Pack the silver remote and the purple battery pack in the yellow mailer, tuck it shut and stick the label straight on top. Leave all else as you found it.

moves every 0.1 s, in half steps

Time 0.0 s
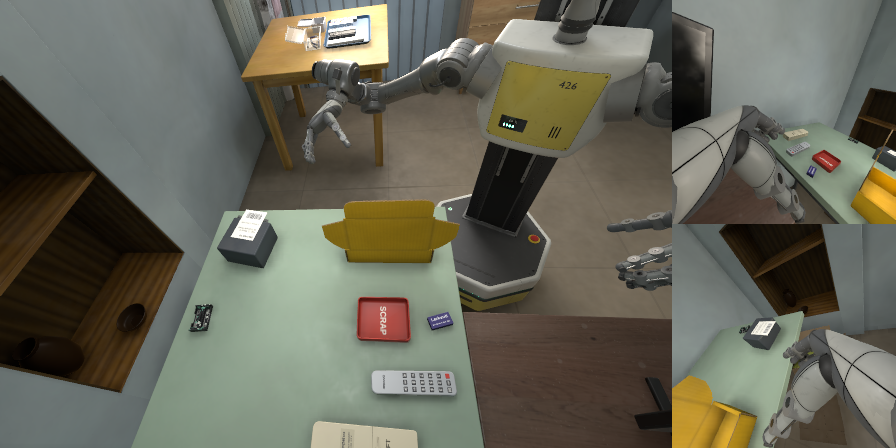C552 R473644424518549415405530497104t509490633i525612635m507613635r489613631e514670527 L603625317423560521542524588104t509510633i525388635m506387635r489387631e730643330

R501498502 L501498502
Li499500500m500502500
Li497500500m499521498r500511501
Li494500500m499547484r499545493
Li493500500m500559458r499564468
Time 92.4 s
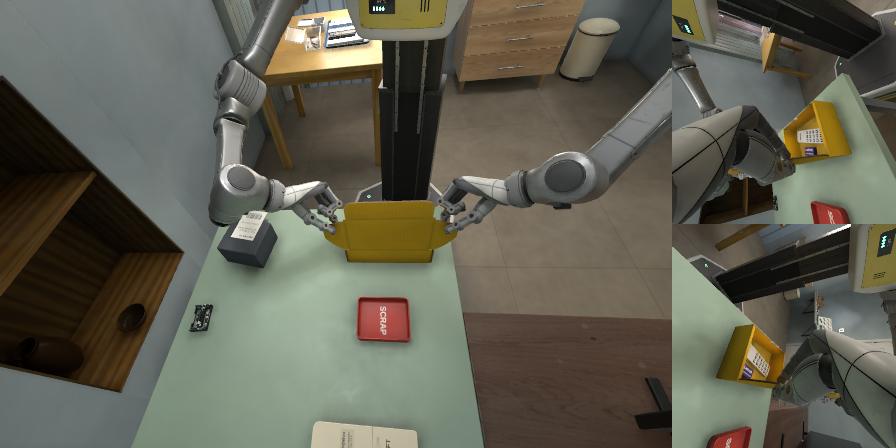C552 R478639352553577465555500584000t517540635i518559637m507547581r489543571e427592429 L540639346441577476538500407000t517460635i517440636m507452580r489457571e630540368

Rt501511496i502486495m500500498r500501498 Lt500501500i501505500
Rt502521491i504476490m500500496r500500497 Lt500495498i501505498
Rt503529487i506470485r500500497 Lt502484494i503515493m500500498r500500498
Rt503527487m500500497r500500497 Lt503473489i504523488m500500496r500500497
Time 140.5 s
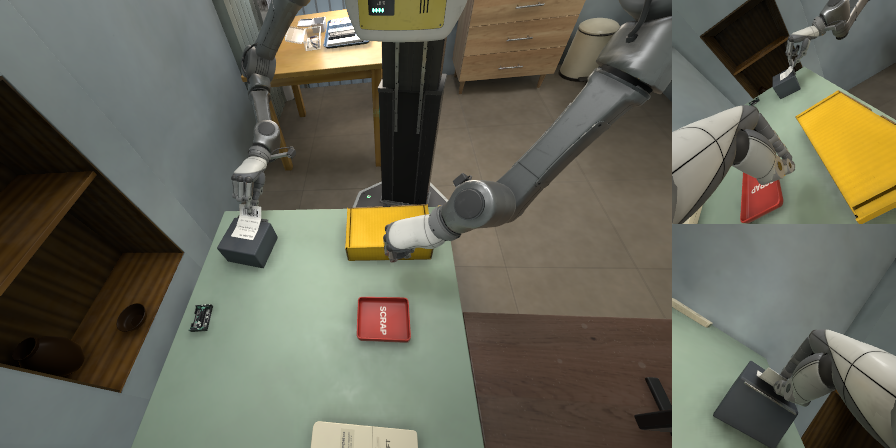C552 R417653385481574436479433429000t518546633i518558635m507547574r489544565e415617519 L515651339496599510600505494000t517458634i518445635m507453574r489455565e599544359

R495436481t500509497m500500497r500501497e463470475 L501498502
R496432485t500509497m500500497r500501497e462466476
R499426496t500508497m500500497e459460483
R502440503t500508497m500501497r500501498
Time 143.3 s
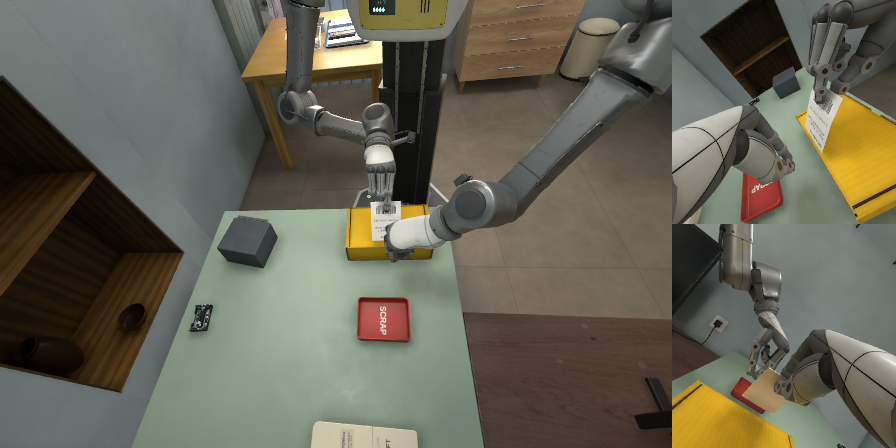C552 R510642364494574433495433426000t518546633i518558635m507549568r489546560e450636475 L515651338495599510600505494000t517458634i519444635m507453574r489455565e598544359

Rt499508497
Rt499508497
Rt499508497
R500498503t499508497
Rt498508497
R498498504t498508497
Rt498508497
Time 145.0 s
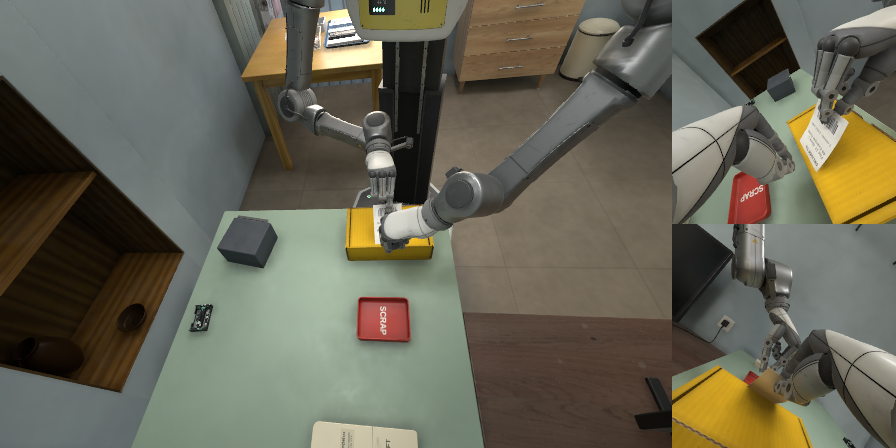C552 R511650370496573431496431427000t518546633i518558635m507549568r489546560e448637481 L512654347496599510600505494000t517458634i518444635m507453574r489455565e600546359

R500530526494500499500t498508497 L487510553
R500530523496500501500t498508497 L488512550500502500500
R501528517496500501500t498508497 L489516544
R501528514496500501500t498508497 L492520536
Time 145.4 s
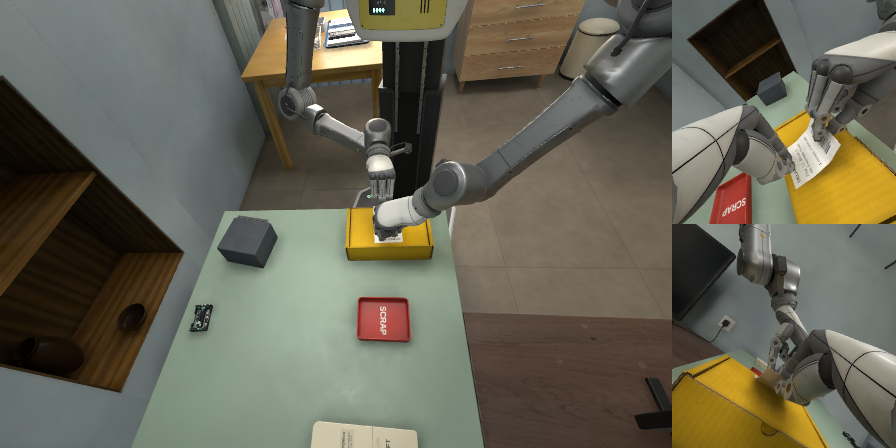C552 R511657374496570429496429430000t518546633i518558635m507549568r489546560e448638485 L510657357496599510600505493000t517458634i518444635m507453574r489455565e600550359

R500516510497500500500t498508497 L495522524
Rt498508497 L498524514
Rt498508497 L500520507
Rt498508497 L501516504
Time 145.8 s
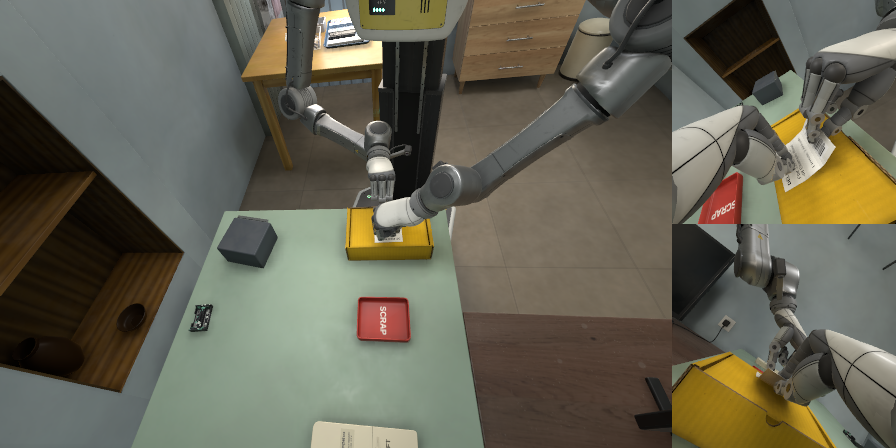C552 R511658375496569428496428431000t518546633i518558635m507549568r489546560e448638486 L510661359496599510600505493000t517457634i518444635m507453574r489455565e601554360

Rt498508497 Lt503487495i503514494
Rt498508497i502488495 Lt505475489i505526487m500500499r500500499
Rt498508497 Lt506470485i506532482m500500497r500499498
Rt498509497 Lt506470485r500499497
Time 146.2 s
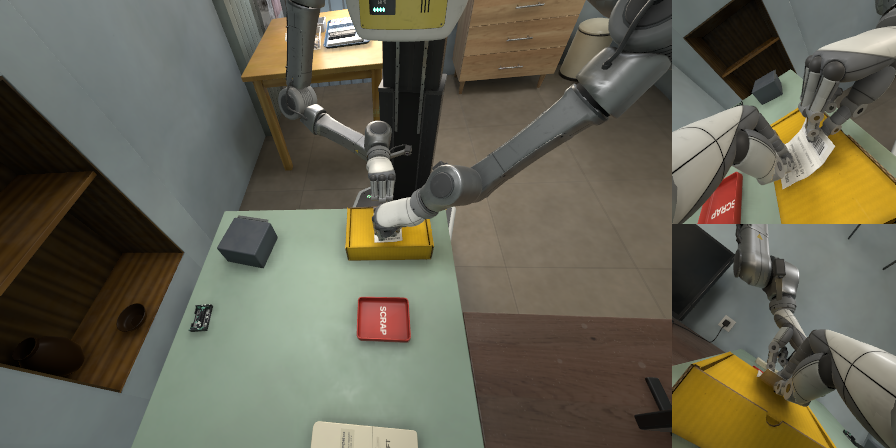C552 R511658375496569428496428431000t518546633i518558635m507548568r489546560e448638486 L510661359496599510600505493000t518456633i519446635m507452572r489455564e601555360

Rt498509497 Lm500500497r500499497
Rt498509497 Lm500500497
R497498500t498509497 Lm500499497r500499498
Rt498509497 Lt504469485i507531482
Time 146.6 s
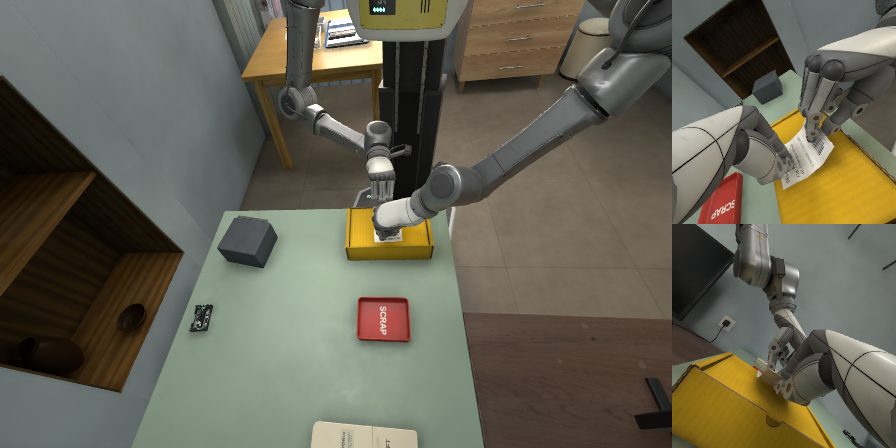C552 R511658374496569428496428431000t518546634i518558635m507548568r489546560e448638486 L510661359496599510600505493000t518455633i518446635m507452568r489454561e600555360

Rt498509497 Lt504469485
Rt498509497 Lt504469485
Rt498509497 L498512504503500500500t504469485i507531483
Rt498509497 Lt504469485
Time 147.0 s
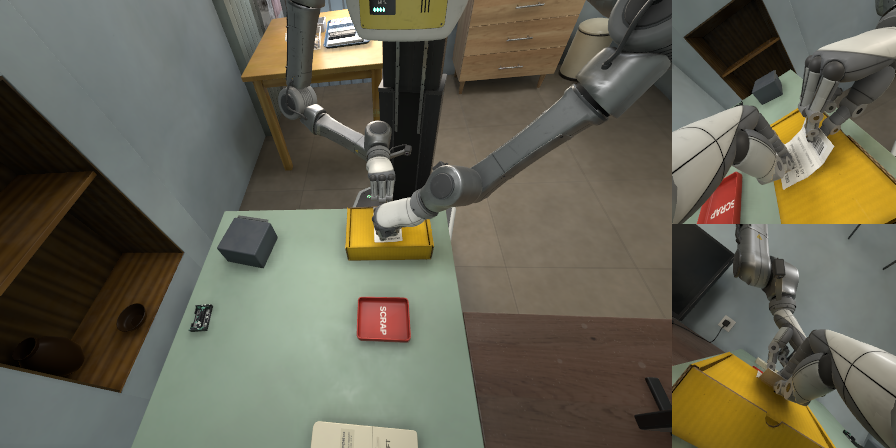C552 R511658375496569428496428431000t518546634i518558635m507548568r489546560e448638486 L510661359496599510600505494000t518455633i518446635m507452568r489453560e600555360

Rt499504498i501494498 Lt504469485
Rt500500499i500499500 L498512504t504469485i507532482
Rt500499500i500501500 Lt504469485
Lt504469485
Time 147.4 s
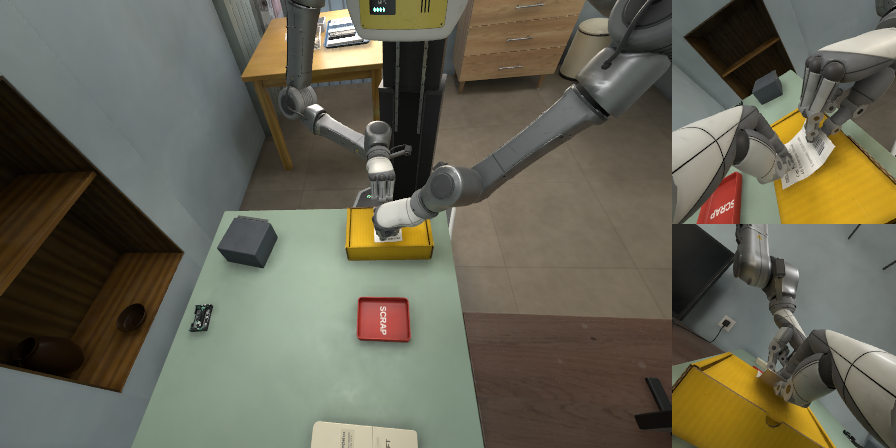C552 R511658374496569428496428431000t518545633i518559635m507548568r489546560e448638486 L510661359496599511600505494000t518455633i518446635m507452568r489453560e600555360

Rt500499500i500501499 Lt504469485
Rt500498500i500502500 Lt504469485
Rt499494500i499506500m500500501r500500501 Lt504469485
Rt498488501i499509501m500501504r500498505 Lt504469485
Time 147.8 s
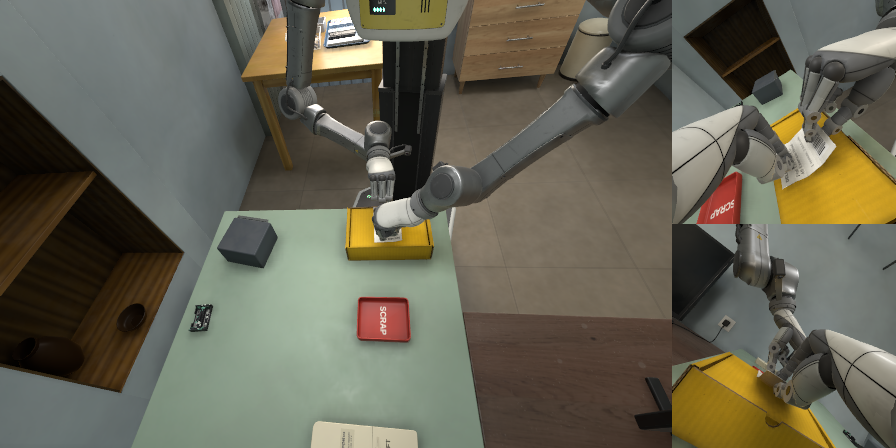C552 R511658374496569428496428431000t517541633i517562635m507549569r489546561e448638486 L510661359496599511600505494000t518455633i518446635m507452568r489453560e600555360

Rt498486501m500500505r500499506 Lt504469485
Rt498488500m500499508r500499506 Lt504469485
Rt498491500r500499506 Lt504469485
Rm500500504r500499505 Lt504469485
